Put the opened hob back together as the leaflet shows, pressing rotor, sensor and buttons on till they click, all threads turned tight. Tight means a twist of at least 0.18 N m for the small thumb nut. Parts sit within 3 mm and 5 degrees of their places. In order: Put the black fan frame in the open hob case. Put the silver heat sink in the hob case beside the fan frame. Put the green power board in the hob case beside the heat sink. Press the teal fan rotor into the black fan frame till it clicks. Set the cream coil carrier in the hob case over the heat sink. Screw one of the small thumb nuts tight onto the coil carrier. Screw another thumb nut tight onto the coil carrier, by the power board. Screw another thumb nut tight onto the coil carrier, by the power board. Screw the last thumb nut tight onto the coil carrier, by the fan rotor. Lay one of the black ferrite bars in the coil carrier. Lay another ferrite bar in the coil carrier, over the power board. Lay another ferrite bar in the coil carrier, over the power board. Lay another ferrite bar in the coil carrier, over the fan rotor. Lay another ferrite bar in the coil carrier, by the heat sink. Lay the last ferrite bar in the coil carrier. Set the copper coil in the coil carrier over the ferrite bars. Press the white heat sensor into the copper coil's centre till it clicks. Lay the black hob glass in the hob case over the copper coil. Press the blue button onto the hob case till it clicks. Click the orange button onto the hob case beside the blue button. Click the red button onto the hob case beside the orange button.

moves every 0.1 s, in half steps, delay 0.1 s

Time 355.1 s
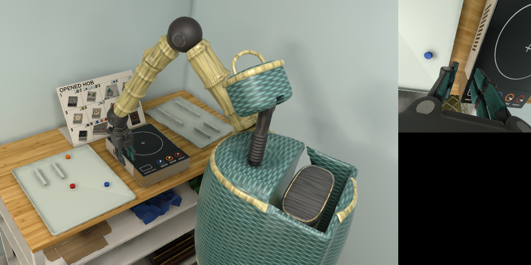C535 R440780589511599509577486562037e496621561

R424544441488500514500
R435542450490500515500
R451538461492500512500e477534525
R473534477495500506500e482528519
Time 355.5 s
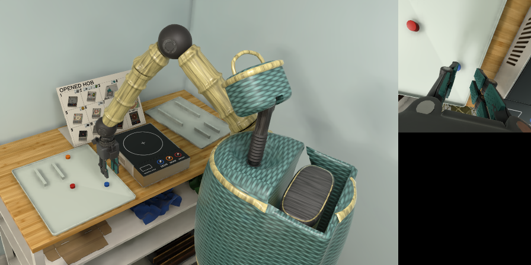C535 R425789577502600501577498564037e488630564

R486526491
R497514497
R501504498
hold
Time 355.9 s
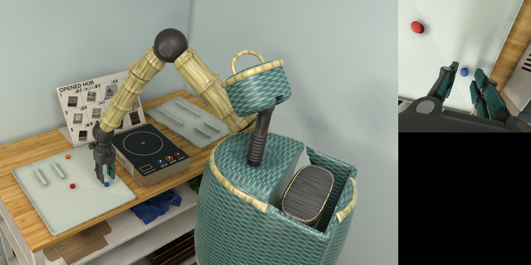C535 R422794575500600500577500564037e485634566

hold
hold
R503516497
R505534497
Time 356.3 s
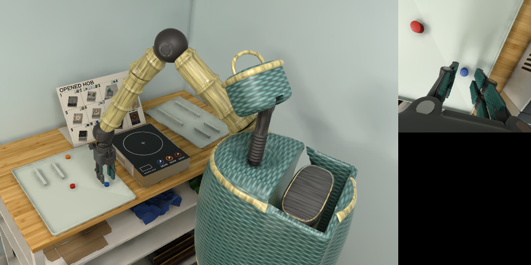C535 R422794575500600500577500564037e485634567

R504540498
R501532498
R501518498502500501500
hold
